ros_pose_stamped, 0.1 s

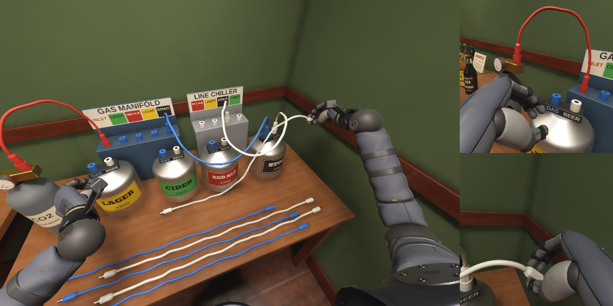R 615 -494 318, 57 21 -79, 74 -54 40, 13, tips 13 33 124, 23 61 125, 6 61 125, -10 43 56, -22 42 51. L 540 286 258, 79 -8 -61, -37 -85 -37, 16, tips 15 -31 124, 24 -62 125, 6 -63 125, -10 -41 63, -21 -39 59. Base. Camera 130 -22 683, 71 -20 -68, -27 -96 0
right_pose: {position: {x: 0.6153, y: -0.4943, z: 0.3182}, orientation: {x: 0.819, y: 0.475, z: 0.317, w: 0.058}}
right_gripper: {position: 0.0126}
right_thumb: {thumb_x: 0.0134, thumb_y: 0.0332, thumb_z: 0.1243}
right_index: {index_x: 0.0234, index_y: 0.0606, index_z: 0.1248}
right_middle: {middle_x: 0.0062, middle_y: 0.0612, middle_z: 0.1246}
right_ring: {ring_x: -0.0099, ring_y: 0.0428, ring_z: 0.0561}
right_little: {little_x: -0.0219, little_y: 0.0418, little_z: 0.0507}
left_pose: {position: {x: 0.5396, y: 0.2863, z: 0.2584}, orientation: {x: -0.858, y: 0.258, z: -0.436, w: 0.083}}
left_gripper: {position: 0.0161}
left_thumb: {thumb_x: 0.0152, thumb_y: -0.0315, thumb_z: 0.1241}
left_index: {index_x: 0.0241, index_y: -0.0622, index_z: 0.1251}
left_middle: {middle_x: 0.0061, middle_y: -0.0629, middle_z: 0.1252}
left_ring: {ring_x: -0.0095, ring_y: -0.0410, ring_z: 0.0629}
left_little: {little_x: -0.0215, little_y: -0.0393, little_z: 0.0587}
base: {forward: 0.0000, left: 0.0000, turn_left: 0.000}

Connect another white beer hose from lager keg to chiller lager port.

right_pose: {position: {x: 0.6154, y: -0.4943, z: 0.3182}, orientation: {x: 0.819, y: 0.475, z: 0.317, w: 0.058}}
right_gripper: {position: 0.0002}
right_thumb: {thumb_x: 0.0144, thumb_y: 0.0477, thumb_z: 0.1200}
right_index: {index_x: 0.0222, index_y: 0.0544, index_z: 0.1228}
right_middle: {middle_x: 0.0058, middle_y: 0.0540, middle_z: 0.1216}
right_ring: {ring_x: -0.0100, ring_y: 0.0426, ring_z: 0.0560}
right_little: {little_x: -0.0214, little_y: 0.0416, little_z: 0.0508}
left_pose: {position: {x: 0.5304, y: 0.2670, z: 0.2391}, orientation: {x: -0.856, y: 0.322, z: -0.397, w: 0.073}}
left_gripper: {position: 0.0231}
left_thumb: {thumb_x: 0.0152, thumb_y: -0.0275, thumb_z: 0.1241}
left_index: {index_x: 0.0237, index_y: -0.0661, index_z: 0.1250}
left_middle: {middle_x: 0.0062, middle_y: -0.0650, middle_z: 0.1254}
left_ring: {ring_x: -0.0095, ring_y: -0.0410, ring_z: 0.0636}
left_little: {little_x: -0.0212, little_y: -0.0392, little_z: 0.0592}
